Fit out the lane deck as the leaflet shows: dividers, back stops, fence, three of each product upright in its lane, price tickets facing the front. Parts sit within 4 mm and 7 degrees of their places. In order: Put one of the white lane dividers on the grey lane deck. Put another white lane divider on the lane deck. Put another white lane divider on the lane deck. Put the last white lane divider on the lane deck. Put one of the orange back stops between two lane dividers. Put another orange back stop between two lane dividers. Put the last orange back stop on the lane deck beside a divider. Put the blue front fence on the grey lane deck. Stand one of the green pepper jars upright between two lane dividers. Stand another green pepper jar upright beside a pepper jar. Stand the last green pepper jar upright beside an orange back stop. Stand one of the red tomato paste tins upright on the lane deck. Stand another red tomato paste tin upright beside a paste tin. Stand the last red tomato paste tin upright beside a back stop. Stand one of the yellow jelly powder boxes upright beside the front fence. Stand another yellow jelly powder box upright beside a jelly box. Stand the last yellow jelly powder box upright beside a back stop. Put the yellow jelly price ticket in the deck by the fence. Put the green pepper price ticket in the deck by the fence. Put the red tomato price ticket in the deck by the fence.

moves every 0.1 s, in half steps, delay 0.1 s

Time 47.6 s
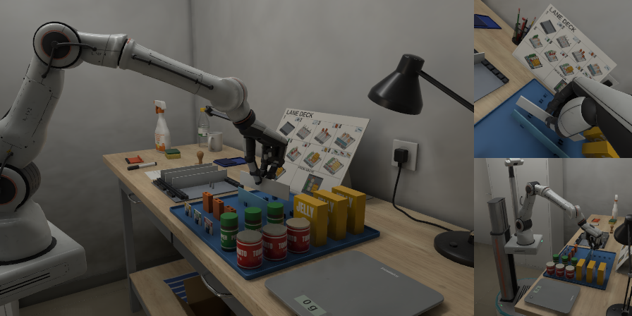C514 R518582524501600500576500565000t522556676i534575678m508575678r486558584l470558576e399489478

R460486532502462501500
R460494532504462501500
R462496530504464501500t501514495r500502498l500501498
R460498530502464501500
R460500532502464501500
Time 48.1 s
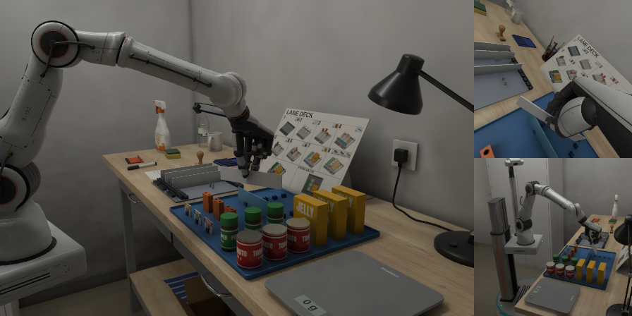C514 R507580532502600501549498587000t522556676i534575678m508575678r486559580l469559573e397488478

R460500532503462503500r499502499
R460500530503462503500
R460500530502464501500
R460500530502464501500
R462502530502464501500
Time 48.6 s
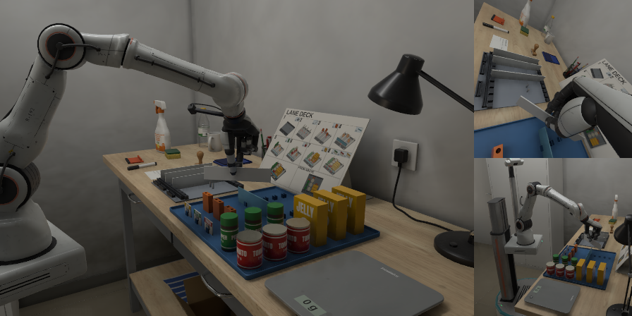C514 R497580541501600503516497599000t521556676i534575678m508575678r485561579l469560572e399489480

R462504530502464501500
R460504532502462501500
R460506530503462503500
R460510530503464503500
R460512530502464501500
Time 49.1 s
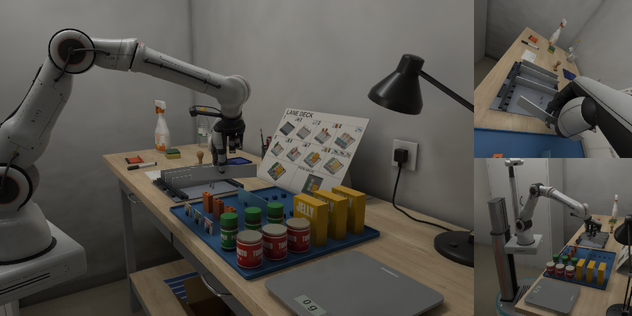C514 R486581550499600504481496598000t521556676i534575678m508575678r485561579l469560572e403492484

R460520530502464501500
R464526529500466502500
R474534521500476502500
R484532510500486502500
R492520500
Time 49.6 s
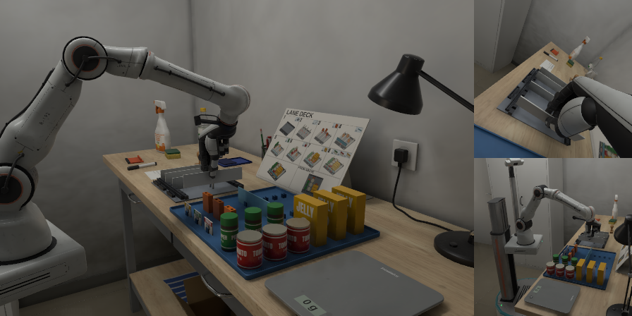C514 R478588557498600504454495588000t521556676i534575678m508575678r485561579l469560572e407496489

hold
hold
R500498500
R500498500502500500500
R498500499502498500500
R497504497501496498500
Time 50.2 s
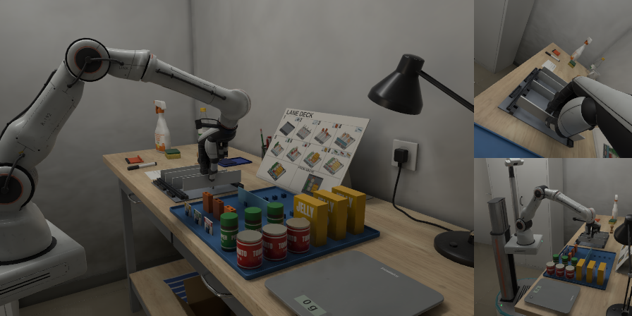C514 R477590557497600505453494588000t521556676i534575678m508575678r485561579l469560572e409497490

R498506499501496498500
R500508498
R500510498
R498510499
R498508499
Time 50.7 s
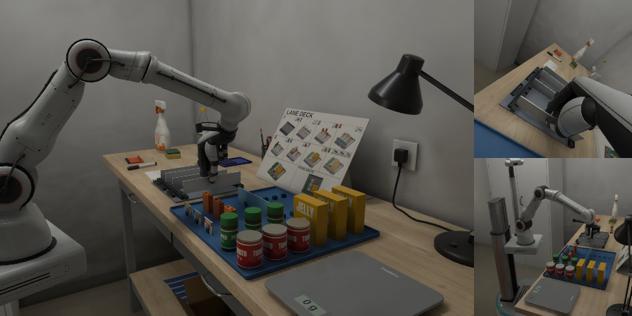C514 R477592557498600506450494587000t521556676i534575678m508575678r485561579l469560572e409497490

R498508499
R500508500
R500508500
R500508500
R500510500
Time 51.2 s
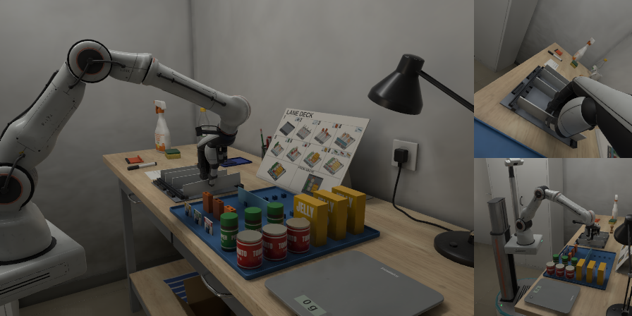C514 R477595557498600506450494587000t522556676i534575678m508575678r485561579l469560572e410497490

R500512500
hold
R500496500
hold
hold
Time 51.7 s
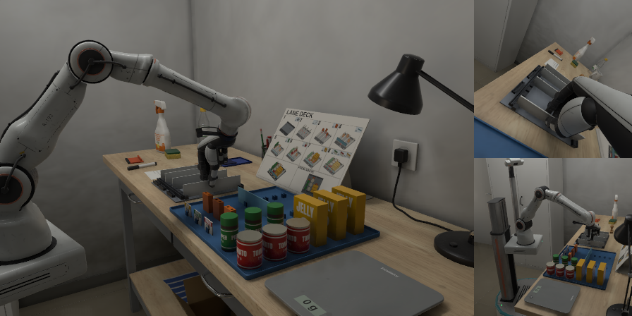C514 R477595557498600506450494587000t522556676i534575678m508576678r485561579l469560572e410498491

hold
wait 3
R500500498
R500502498
R498504499
hold
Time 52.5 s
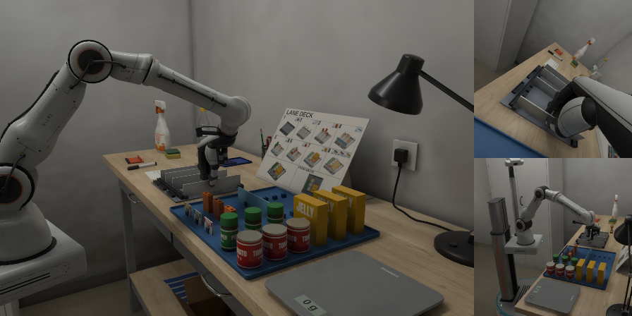C514 R477595557498600506451494587000t522556676i534575678m508576678r485561579l469560572e410498491

R500500500
hold
Ri497491497m500492496
hold
Rt500507498i499495498m500496498
R498496499t500501500i501500500m499500500
Rt500499500i501501500m499501500
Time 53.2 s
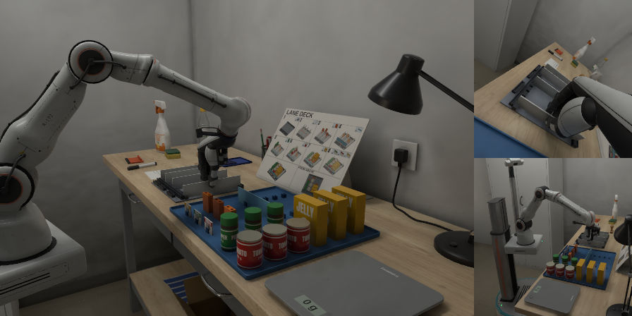C514 R477596557498600506451494587000t522556676i533575678m509576678r485561579l469560572e410498491

Rt500499500i500502500m500502500
Rt500498500i500502500m500502500
R500496498t500498500i500503500m500503500
Rt500492500i500509500m500509500r500499502l500499502
R500494500t500486500i500514500m500514500r500500506l501497507
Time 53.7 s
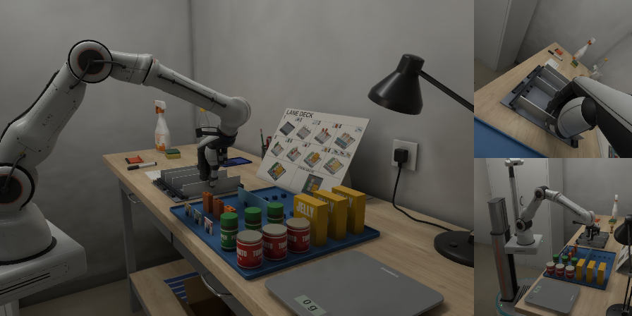C514 R477595557498600506450494587004t522553676i534578678m508579678r485561579l469560572e410498491

R497486497500502500500t500488501i500513500r500498506l501498505
R498472492500508500500t500494500r501495506l501498508
R498462484500518500500r500497506
R498464474500528500500i499500500r500499507l501499505
R498474467498534500500
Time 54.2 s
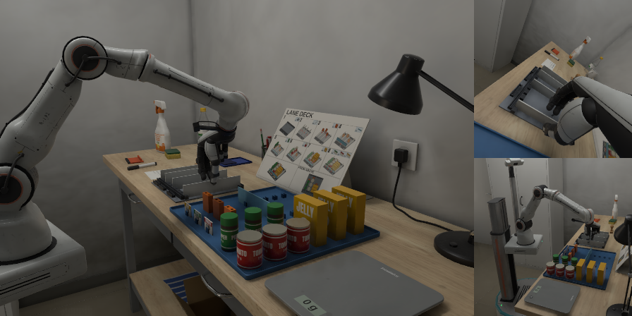C514 R477590556499600506457494590031t522541676i534593678m508593678r486556588l469556581e406495488

R498480467498536500500r500500503l501499502
R499486469498534500500
R498490467498534500500r500500501
R498492467498536500500
R498494466498536500500
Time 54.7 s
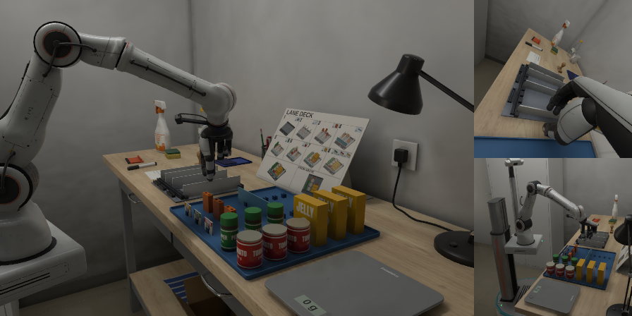C514 R478586547499600505489495599031t522541676i533593678m508593678r486557593l470555584e395487481

R498494467498534499500
R498496467498534499500
R498496467498536499500
R500498467498536500500
R499498469498534500500
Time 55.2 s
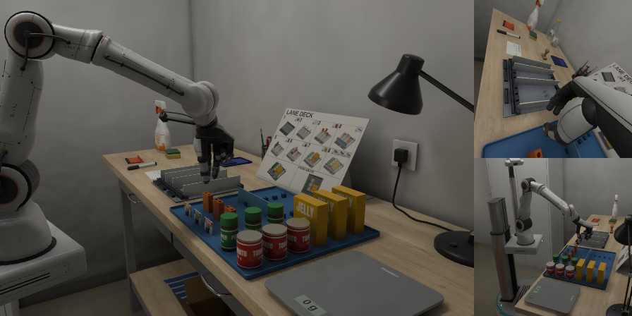C514 R478585538500600504524496597031t522541676i533593678m508593678r486557594l470555584e383483476

R499500469496536499500
R498498467496536499500
R498498467498536499500
R501500469498534499500
R499500469496534501500
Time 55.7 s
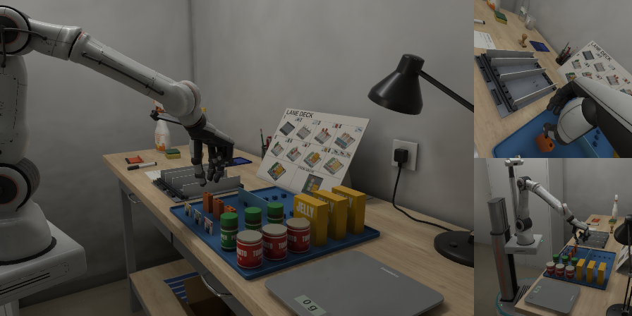C514 R478585529501600502556498583031t522541676i533593678m508593678r486557594l470555584e372480473

R499502469496534501500
R500502467496536499500
R498506467496534499500
R499508471496530499500
R501508479496524499500
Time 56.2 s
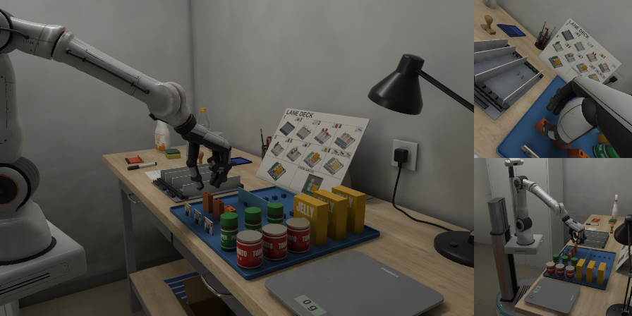C514 R478586520500600501580499560031t522541676i533593678m508593678r486557594l470555584e364480471

hold
R500500498498502500500
hold
hold
R499506502
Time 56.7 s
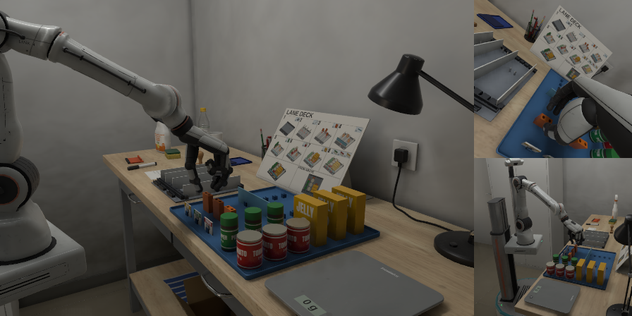C514 R478587518500600499586500550031t522541676i533593678m508593678r486557594l470555584e362480471

R499512502500502500500
R500516500
R500516500
R498516500
R498518499
